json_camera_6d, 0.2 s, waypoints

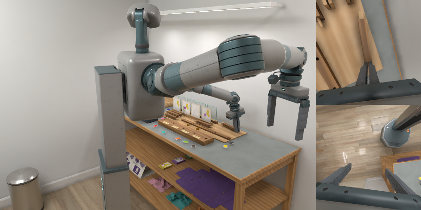R 456 88 955, 2 96 29, -31 -27 91, 128. L 572 184 1900, 21 90 37, 88 -34 33, 7. Base. Camera 774, -2 -96 -30
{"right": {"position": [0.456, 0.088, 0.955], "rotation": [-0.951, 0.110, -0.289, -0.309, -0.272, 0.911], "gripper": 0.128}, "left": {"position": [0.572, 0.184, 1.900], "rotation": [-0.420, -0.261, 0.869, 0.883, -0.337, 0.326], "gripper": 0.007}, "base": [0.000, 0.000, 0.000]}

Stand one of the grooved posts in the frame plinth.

{"right": {"position": [0.457, 0.089, 0.955], "rotation": [-0.951, 0.109, -0.289, -0.308, -0.277, 0.910], "gripper": 0.128}, "left": {"position": [0.552, 0.116, 1.876], "rotation": [-0.423, -0.260, 0.868, 0.882, -0.336, 0.329], "gripper": 0.000}, "base": [0.000, 0.000, 0.000]}
